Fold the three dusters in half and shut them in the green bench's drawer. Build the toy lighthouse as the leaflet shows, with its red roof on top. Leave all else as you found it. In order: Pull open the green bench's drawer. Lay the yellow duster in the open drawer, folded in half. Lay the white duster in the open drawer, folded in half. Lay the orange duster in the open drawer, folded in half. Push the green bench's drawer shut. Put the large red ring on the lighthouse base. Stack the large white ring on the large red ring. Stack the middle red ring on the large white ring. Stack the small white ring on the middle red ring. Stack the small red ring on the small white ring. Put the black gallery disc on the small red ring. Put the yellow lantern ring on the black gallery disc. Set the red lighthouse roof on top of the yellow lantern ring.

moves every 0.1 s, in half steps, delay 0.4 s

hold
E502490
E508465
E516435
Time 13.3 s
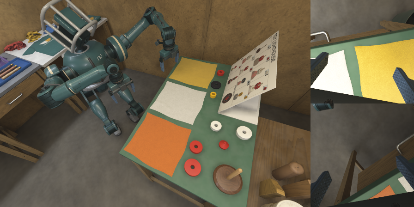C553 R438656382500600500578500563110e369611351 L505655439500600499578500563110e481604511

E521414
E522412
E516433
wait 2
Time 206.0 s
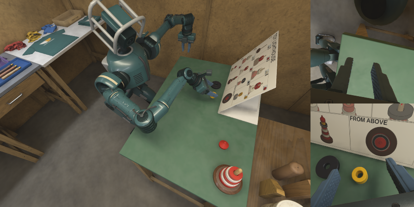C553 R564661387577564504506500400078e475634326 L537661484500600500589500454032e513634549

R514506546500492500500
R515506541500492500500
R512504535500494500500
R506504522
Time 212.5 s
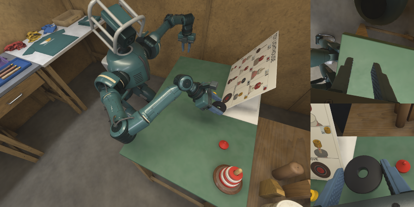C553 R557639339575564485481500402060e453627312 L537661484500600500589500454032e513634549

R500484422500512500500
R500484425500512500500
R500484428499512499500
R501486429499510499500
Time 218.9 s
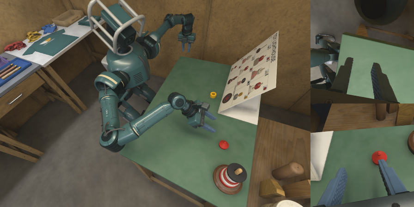C553 R549652329575564481475500403053e441634307 L537661484500600500589500454032e513634549

R519516579500486500500e545500521
R521516578500486500500e543498521
R520514573500488500500
R520514571500488500500
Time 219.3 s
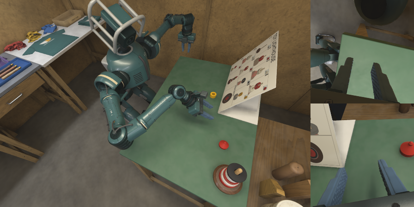C553 R551656347576564488485500401053e449635309 L537661484500600500589500454032e513634549

R520512568500488500500
R517512565500490500500
R516512560500490500500
R515512556500490500500
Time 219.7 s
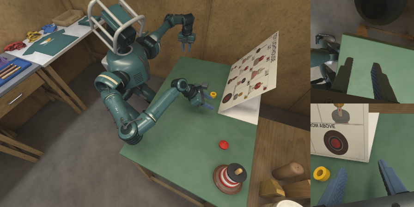C553 R555659363576564495494500400053e458635314 L537661484500600500589500454032e513634549

R515510551501490499500
R513510548501492499500e526496523
R512510543500492500500e524498521
R509506537500494500500e520500520
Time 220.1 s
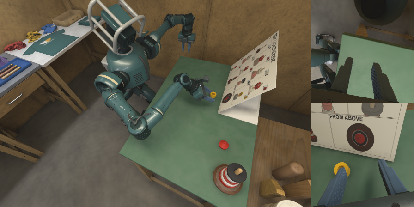C553 R559661375576564500500500400053e467636319 L537661484500600500589500454032e513634549

R506504522
R502504509500498500500
hold
hold
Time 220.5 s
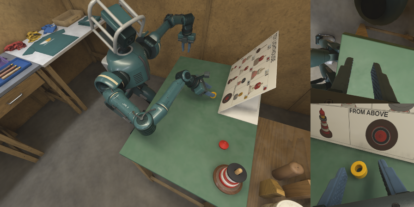C553 R562663386576564506507500400053e473637324 L537661484500600500589500454032e513634549

R506508500
R511516501
R518526503
R520530504
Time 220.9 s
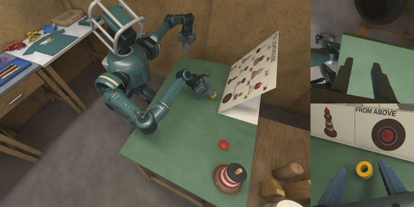C553 R562664388576564506508500400053e474637326 L537661484500600500589500454032e513634549

R517534504
R514534501
R508530501
R506524500
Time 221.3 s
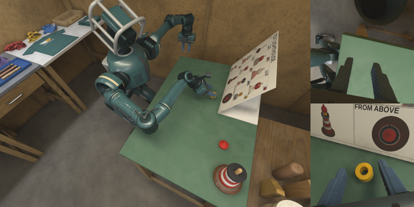C553 R565668389576564507509500400053e475639327 L537661484500600500589500454032e513635549

R503516500
hold
R500500500
hold
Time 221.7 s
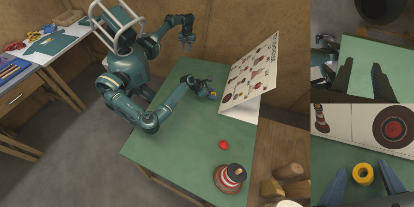C553 R568674389576564507508500400053e477643328 L537661484500600500589500454032e513635549

R500500500500500500494
hold
R500500500500500500494
R500500500500500500494
R500500500500500500494
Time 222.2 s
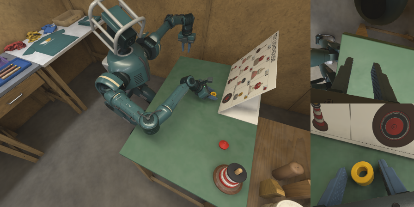C553 R568676389576564507508500400053e477644328 L537661484500600500589500454032e513635549

R500500500500500500494
R500500500500500500494
R500500500500500500494
hold
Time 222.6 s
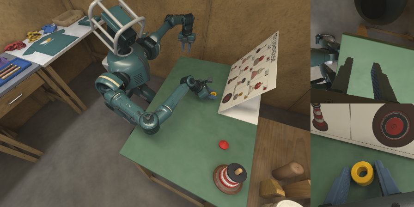C553 R568676389576564507509500400038e477644328 L537661484500600500589500454032e513635549

hold
R500500500500500500494
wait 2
R500484500
R500468500
R497460497
R496460493
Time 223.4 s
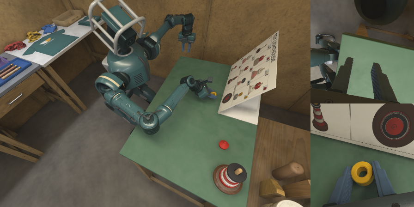C553 R568676389576564507508500400033e477644328 L537661484500600500589500454032e513635549

R495460483500502500500
R493460477500504500500e487470488
R489462467500506500500e483476483
R486464457500508500500e476478479
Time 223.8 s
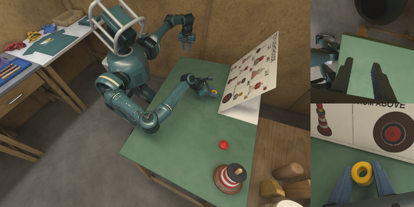C553 R568671389576564507509500400033e477641328 L537661484500600500589500454032e513635549

R482466449500510500500e473484476
R481470445500510500500e470486476
R479468441500510500500
R478466436500510500500
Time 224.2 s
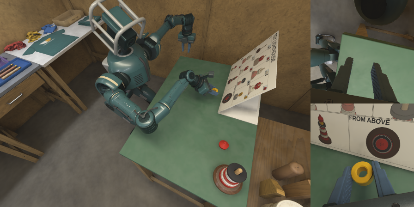C553 R566662384577564505506500400033e474636326 L537661484500600500589500454032e513635549

R477462435500510500500
R476462431499512501500
R476462431500512500500
R477462429500512500500
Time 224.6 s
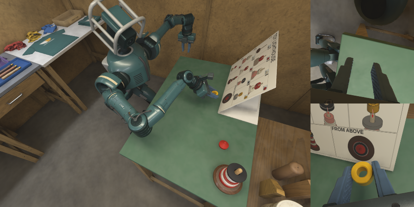C553 R562656372577564499499500400033e468633320 L537661484500600500589500454032e513635549

R482466425501512501500
R488468423500512500500
R495474419500512500500
R499478418500512500500e475492490
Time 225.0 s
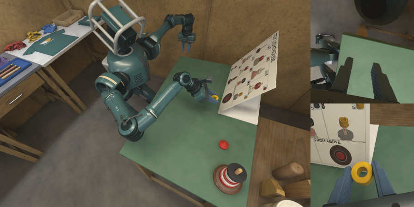C553 R557647358577564493491500400033e459630315 L537661484500600500589500454032e513635549

R504478417500512500500e481488493
R505478415500512500500
R505480415500512500500
R505482418500512500500
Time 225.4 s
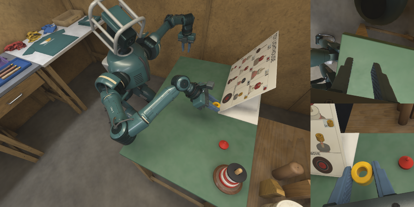C553 R554641344576564487484500401033e452629311 L537661484500600500589500454032e513635549

R505480421497512500500
R505480421497512500500
R503482422500512500500
R503482425500512500500
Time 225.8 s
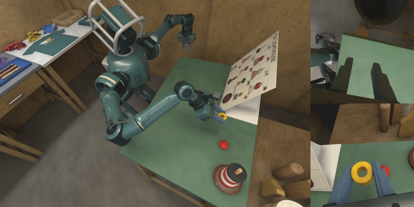C553 R555636324574564481474501403033e449627310 L537661484500600500589500454032e513634549

R503484428499510499500
R504488432499510499500
R501494435500508500500
R499498439500506500500
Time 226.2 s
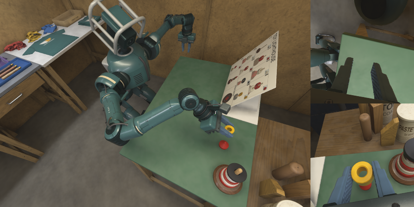C553 R556632307572565474466500406033e449627310 L537661484500600500589500454032e513634549

R498500440500506500500
R499502445500506500500
R499502450500506500500
R498504456499506499500
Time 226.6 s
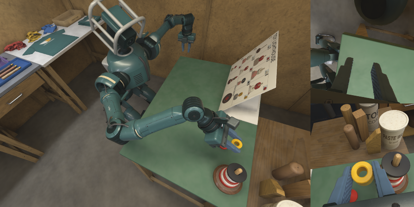C553 R557630293570564469460500408033e450626311 L537661484500600500589500454032e513634549

R499510466
R500514476500502500500
R499510487
hold
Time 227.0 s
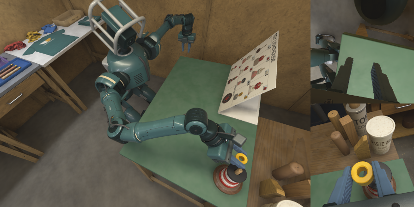C553 R557630281569565466456500410033e452626312 L537661484500600500589500454032e513634549

hold
hold
R500504497
R501508499
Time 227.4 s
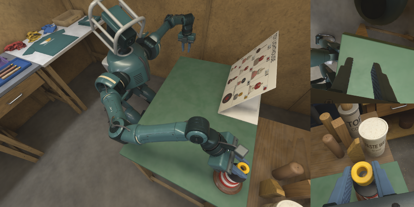C553 R557632276568564465454500411033e452627312 L537661484500600500589500454032e513634549

R500512500
R500514500
R500520500
R500528500
R500530500
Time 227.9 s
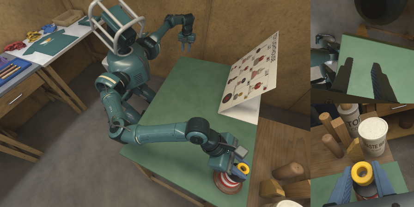C553 R557633275568564465454500411033e452627312 L537661484500600500589500454032e513634549

R500528500
R500522500
R500514500
R500510500
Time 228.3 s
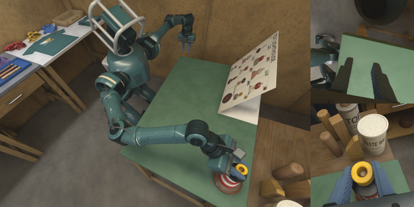C553 R557637275568564465454500411033e451629311 L537661484500600500589500454032e513634549

R500508500
R500504500
hold
hold
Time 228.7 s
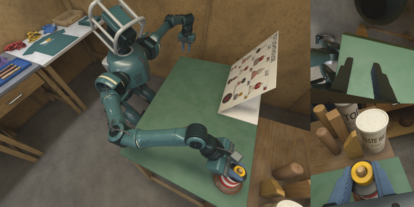C553 R557642275568564465454500411033e450631310 L537661484500600500589500454032e513634549

R500502500500500500515
R500500500
hold
hold
hold
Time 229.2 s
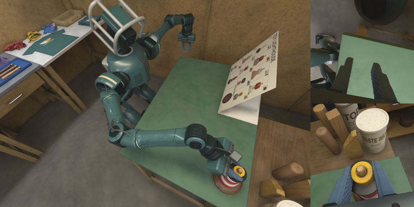C553 R557642275568564465454500411033e450632310 L537661484500600500589500454032e513634549

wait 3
R484498509500500500512
R468496518
R453492523
R453494528
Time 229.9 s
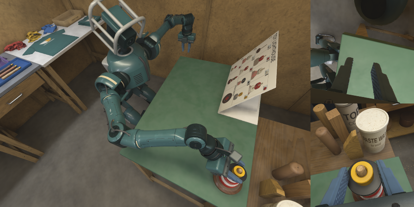C553 R557642275568564465454500411048e450632310 L537661484500600500589500454032e513634549

R466500540501498501500e464496489
R487512552e480496496
R509522564500496500500
R523530571500494500500
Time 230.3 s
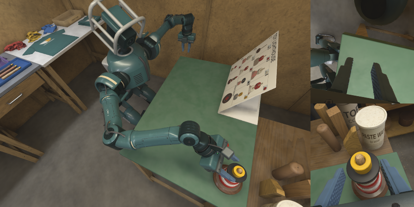C553 R551641278568564465454500411060e443632307 L537661484500600500589500454032e513634549

R528532574500494500500
R530534573500496500500
R526542565500494500500
R522550555501494501500
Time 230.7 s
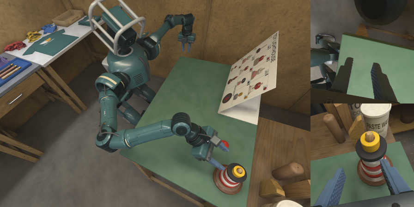C553 R547643289569564466455500410060e438632306 L537661484500600500589500454032e513635549

R519554542501494501500
R518550538500494500500
R514544531500494500500
R511534525
